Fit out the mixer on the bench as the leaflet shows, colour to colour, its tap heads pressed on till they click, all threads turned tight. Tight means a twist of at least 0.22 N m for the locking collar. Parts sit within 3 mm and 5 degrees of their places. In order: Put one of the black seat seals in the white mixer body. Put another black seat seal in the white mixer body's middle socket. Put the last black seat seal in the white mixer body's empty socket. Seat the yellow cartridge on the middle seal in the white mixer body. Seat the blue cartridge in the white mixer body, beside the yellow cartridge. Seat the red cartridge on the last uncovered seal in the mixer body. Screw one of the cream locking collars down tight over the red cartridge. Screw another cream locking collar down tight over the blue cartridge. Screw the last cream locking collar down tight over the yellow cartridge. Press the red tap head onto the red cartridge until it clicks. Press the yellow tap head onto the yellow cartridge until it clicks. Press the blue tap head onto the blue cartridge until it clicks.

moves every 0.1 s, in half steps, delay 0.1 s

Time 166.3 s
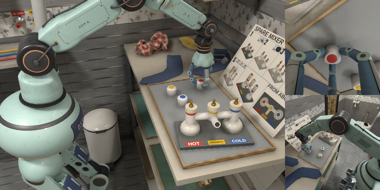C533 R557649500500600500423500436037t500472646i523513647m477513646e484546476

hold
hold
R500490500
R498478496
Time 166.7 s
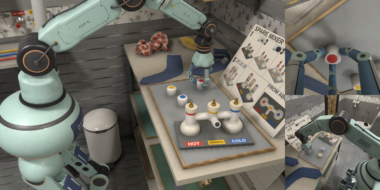C533 R557649500500600500423500436037t500473646i522513647m478513647e484546476

R492462479
R487450459
R480442439
R474440422
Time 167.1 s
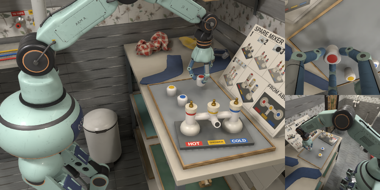C533 R555640494500600500424500436037t500473646i522513647m478513647e481539473

R472440412i492495496m509495496
R470446408t500508498i491494496m510494496
R472450407t500509497i489493495m512493495
R472450407
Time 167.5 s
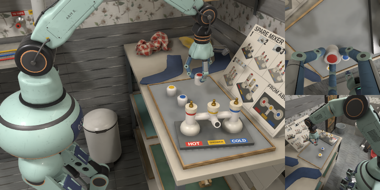C533 R548628474501600500423501436036t500473646i522513646m478513646e474525463

R471454405
R470454404i490494496m510494496
R469456402t500506498i493496497m508495497
R468460404t500507497i491495496m509494496
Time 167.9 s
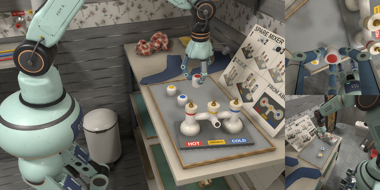C533 R542618454501600500424501436036t500473646i522513646m478513646e465516454

R468462404t500506498i493496497m508495497
R470466404t500508497i491495496m509494496
R473478415t500507498i492495497m508495497
R478492431
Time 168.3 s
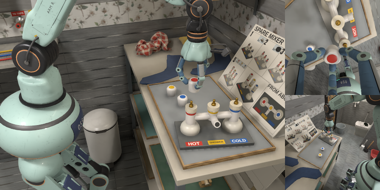C533 R535610433500600500423501436036t500473646i522513646m478513646e458510446

R486506456i493496497
R495514480
R500512496
R500506500
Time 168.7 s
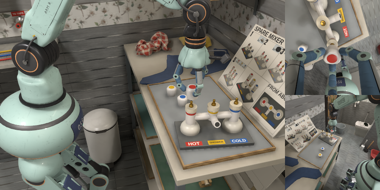C533 R532611425500600500424500436036t500473646i523513646m478513646e457510443

hold
hold
hold
R501508502
R501514502
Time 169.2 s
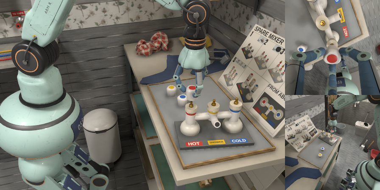C533 R532612425500600500424500436036t500473646i523513646m478513646e457510443

R501518502
R498518501
R498520501
R500520500
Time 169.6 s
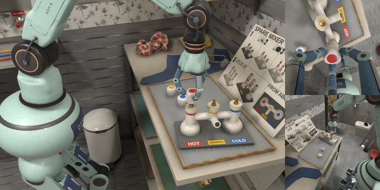C533 R532615425500600500424500436036t500473646i523513646m478513646e458511443

R500520500
R500518500
R500510500
R500504500
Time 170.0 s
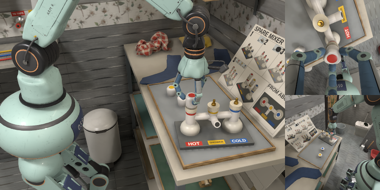C533 R532620425500600500424500436036t500473646i523513646m478513646e460512442

Rt500508497i491494496m508494496
Rm509493496
Rt500512495i485491493m514490493
Rt500523489i472483483m528483483
R500504500t500534480i461477469m539476469
R500508500t500532482i463478472m537477472
R500512500t500526486i469481479m531481479
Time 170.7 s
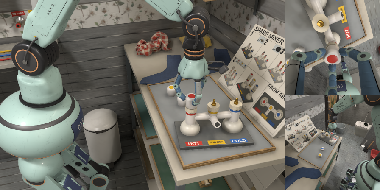C533 R532620425500600500424500436034t500474645i522513645m479513646e460512442

R500518500t500529484i466479475m534479475
R500522500t500532482i463477471m538477471
R500528500t500533481i461477469m540477468
R500532500
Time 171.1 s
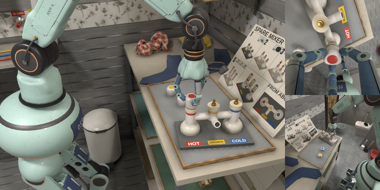C533 R532620425501600500424500436034t500475645i521513645m479512645e460512442

hold
hold
R500518500
R500506500
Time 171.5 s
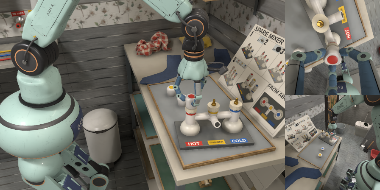C533 R532621425501600500424500436033t500475645i521513645m479513645e460512442

R500502500
R500498500
R500498500
hold
R500498500
hold
Rt500525487i468481479m532481478
Rt500509497i488493495m512493495
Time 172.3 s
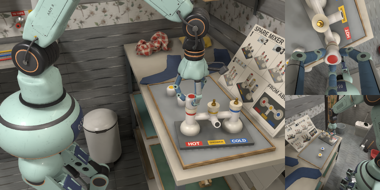C533 R532620425500600500424500436035t500474645i522513646m478513646e460512442

Rt500499500i501500500m499500500
Rt500497500i502501500m498501500
Rt500496500i504502500m497502500
hold
Rm498501500
Rt500499500i502501500m497502500
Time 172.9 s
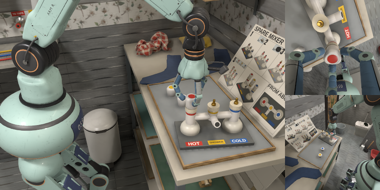C533 R532620425500600500424500436042t500470645i525515646m476515646e460512442

Rt500498500i503501500m496502500
Rt500497501i503501501
hold
Rt500498501
hold
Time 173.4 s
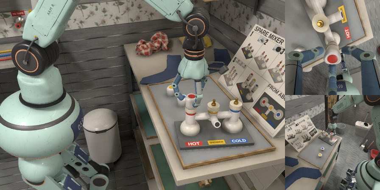C533 R532620425500600500424500436051t500467646i529517647m471517646e460512442

hold
R500490500
R501478502
R499460507
R497448517
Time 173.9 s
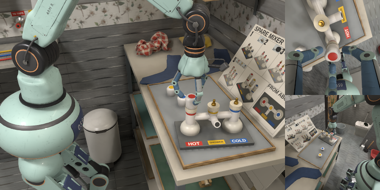C533 R532617425500600500424500436051t500467646i529517647m471517646e459511442

R493454545
R489472574
R486498588
R484522592
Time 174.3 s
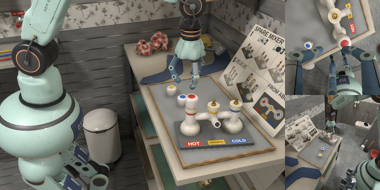C533 R530609440500600500424500436051t500467646i529517647m471517646e453507448

R485536591
R485540589
R486544586
R485548585
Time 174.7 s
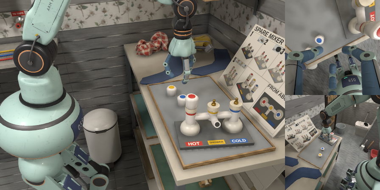C533 R527618459500600499424500436051t500467646i529517647m471517646e454507455

R486552582
R486554582
R487556581
R486558578
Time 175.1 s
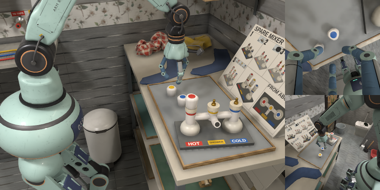C533 R524630477500600500423500436051t500467646i529517647m471517646e459511463

R488552563
R492546548
R494536529
R498524514
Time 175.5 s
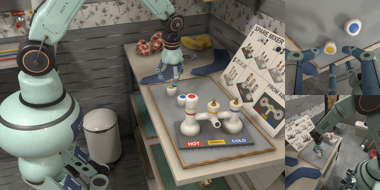C533 R522640489500600500424500435051t500467646i529517647m471517646e464516469

R500512504
hold
hold
hold
R502514499
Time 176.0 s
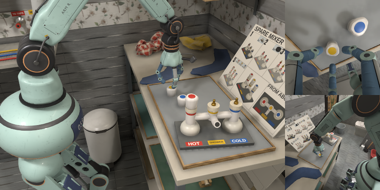C533 R522641489500600500424500436051t500467646i529517647m471517646e464517469

R504526498
R502530499
R500528500
R500522500
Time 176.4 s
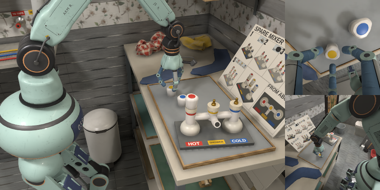C533 R522646489500600500424500436051t500467646i529517647m471517646e467519470

R500514500
R500508500
R500504500
R500502500
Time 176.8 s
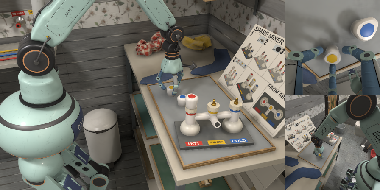C533 R522649489500600500424500436051t500467646i529517647m471517646e469521470

Rt500505500i496497500m503498501
hold
Ri495498500m503498500
Rt500505500i495498500m505497500
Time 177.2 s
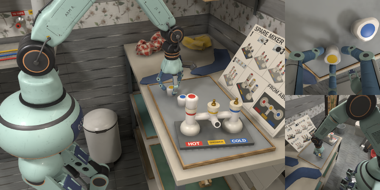C533 R522650489500600500424500436044t500471646i526515647m473516647e469521470

Rt500505500i495498500m505497500
Ri496497500
Rt500501499i498498499m502498499
Rt500505498i493496497m507496497
Rt500509497i488493495m512493495
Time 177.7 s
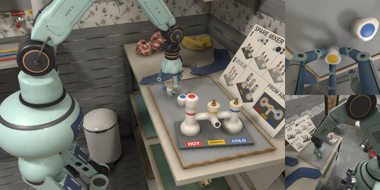C533 R522650489500600500424500436038t500473647i523513647m476514647e469521470

Rt500511496i487493494m513493494
Rt500510496
hold
hold
R500490500
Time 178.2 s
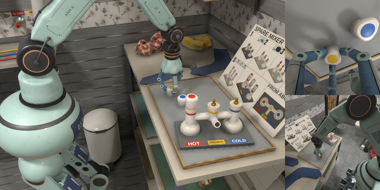C533 R522650489500600500424500436036t500475646i522513646m477514646e469521470

R502480495
R508464483500502500500
R514452469
R523442451500504500500
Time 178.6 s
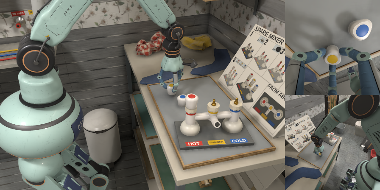C533 R523645487500600500423500436036t500475646i522513646m477514646e467519469

R529440435500506500500
R534442426500506500500
R535446424
R537450423498504501500
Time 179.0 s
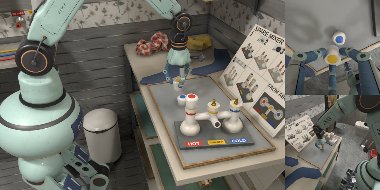C533 R529633474500600501421501439036t500475646i522513646m477514646e463514462

R538450420498506501500
R538452420500508500500
R538454420500506500500
R539456418500506500500
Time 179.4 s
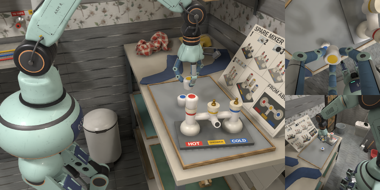C533 R537622457500600501418500442036t500475646i522513646m477514646e463513454

R539460418498506501500
R540464417497506499500
R539468418499506498500
R534478426500506500500
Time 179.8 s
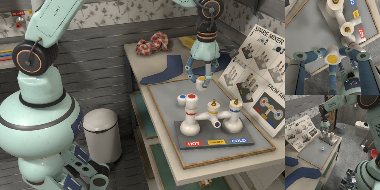C533 R545612439500600500416500446036t500475646i522513646m477514646e465516447

R527492441
R518506463500502500500
R508514485
R501512497
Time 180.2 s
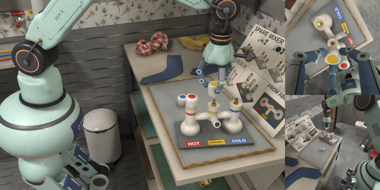C533 R551610425500600501414500449036t500475646i522513646m477514646e470521441

R500506500497500499500
hold
hold
hold
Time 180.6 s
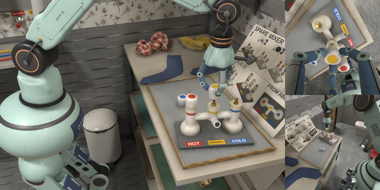C533 R551612425500600500414500449036t500475646i522513646m477514646e470521442

R499506503
R499512503
R501518502
R503520501
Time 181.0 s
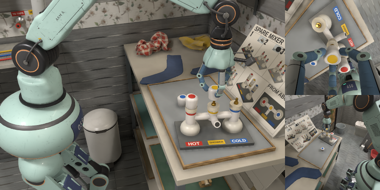C533 R551613425500600500414500449036t500475646i522513646m477514646e471522442

R500520500
R500520500
R500520500
R500518500
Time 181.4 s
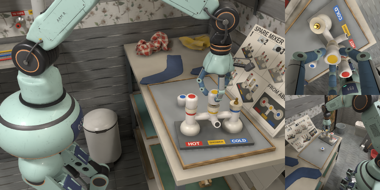C533 R551618425500600500414500449036t500475646i522513646m477514646e472523441

R500512500
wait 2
Rt500518492i477488488m522486488
R500504500t500529485i464481475m535479476
R500508500t500534480i459477467m540476468
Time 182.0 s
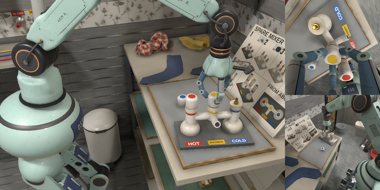C533 R551620425500600500414500449035t500475646i522513646m477513646e473524441

R498512501
R498518501
R498524501m540477468
R500528500
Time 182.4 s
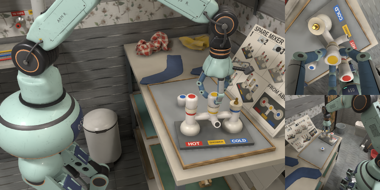C533 R551620425501600500414500449034t500476645i521513645m477513645e473524441

R500532500
R498530501
hold
hold
R498518501
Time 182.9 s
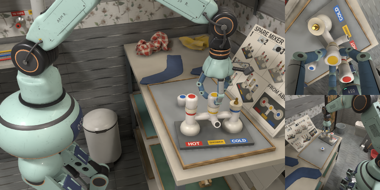C533 R551621425501600499414501449033t500477645i521513645m477513645e473524441

R498506501
R498500501
R498498501
R498498501
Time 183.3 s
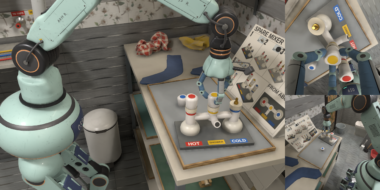C533 R551620425500600500414500449034t500476645i521513646m477513645e472524441

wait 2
Rt500518492i477486488m523487488
Rt500500499i499500500m501500500
R498498501t500498500i501501500m498501500
Rt500496500i503502500m497502500
Rt500495500i505503500m495503500
Rt500493501i506504500m495503501
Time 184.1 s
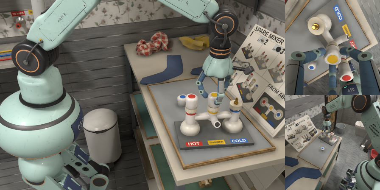C533 R551620425500600500414500449041t500472645i524514646m475514646e472524441

Rt500495501i505503500m497502501
hold
Ri501500500
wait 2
R500490500
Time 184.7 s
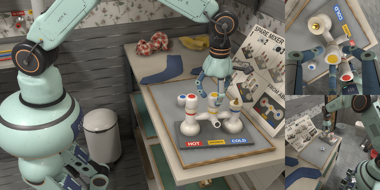C533 R551620426500600500414500449051t500467646i530517646m471517647e472524441

R501476502
R496454506
R491442518
R478460548
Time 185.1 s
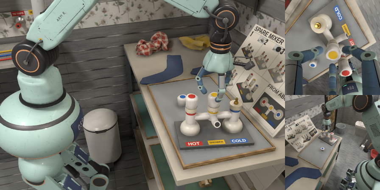C533 R551615426500600500414500449051t500467646i530517646m471517647e471522442

R464494579
R459526590
R458548589
R461562582
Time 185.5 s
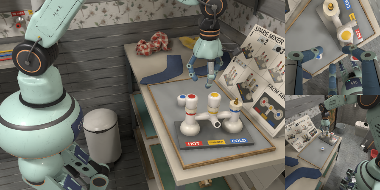C533 R544612441500600499414500449051t500467646i530517646m471517647e465515448

R464568579
R465572576
R465574572
R470568558
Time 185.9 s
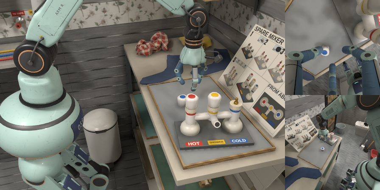C533 R536627458500600499414500449051t500467646i530517646m471517647e465515455

R478556543
R487542528
R493530512
R499514503
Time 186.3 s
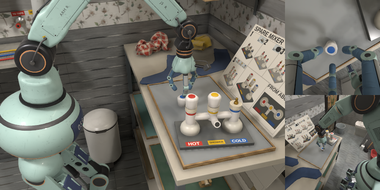C533 R531640469500600500414500449051t500467646i530517646m471517647e468519460

R500506500
hold
hold
hold
R503512501
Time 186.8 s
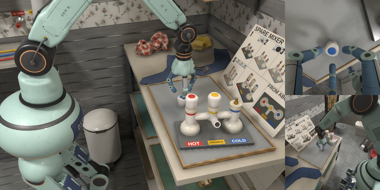C533 R531641469500600500414500449051t500467646i530517646m471517647e469519460

R503526501
R503530501
R502528499
R500522500
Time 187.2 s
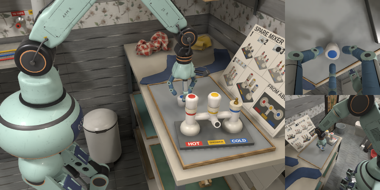C533 R532647469500600500414500449051t500467646i530517646m471517647e472523461

R500514500
R500508500
R500504500
hold
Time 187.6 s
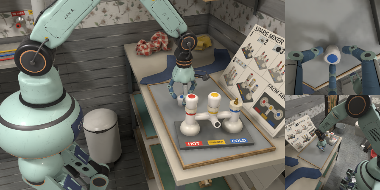C533 R532649469500600500414500449051t500467646i530517646m471517647e473524461

Rt500505500i496498500m504498500
hold
Rm504497500
Rt500505500i496498500m504497500
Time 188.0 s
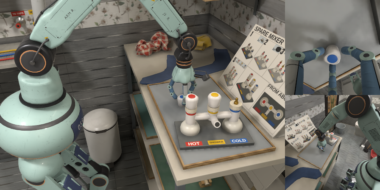C533 R532650469500600500414500449044t500471646i527515646m474515647e473524461

Rt500504500m504497500
Rt500505500i497498500m505498500
Rt500499500i496498500m501500500
Rt500503499i496498499m505497498
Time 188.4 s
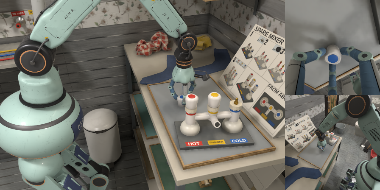C533 R532649469500600500414500449038t500474647i525514646m477514647e473524461

Rt500507497i491495497m509494496
Ri492496497
hold
hold
